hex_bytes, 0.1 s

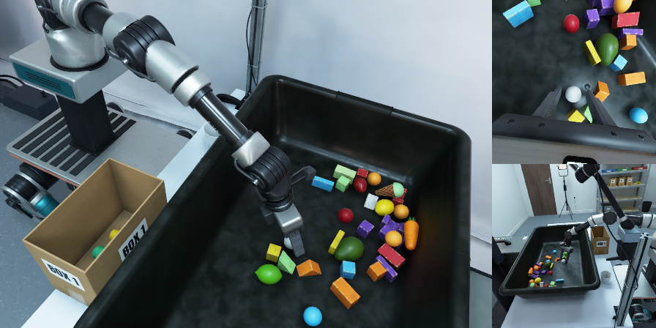R 167 795 508, 33 95 1, 33 -10 -94, 62. Camera 1376, 4 72 69, 100 -6 0

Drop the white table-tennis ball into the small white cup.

800800800800800800836
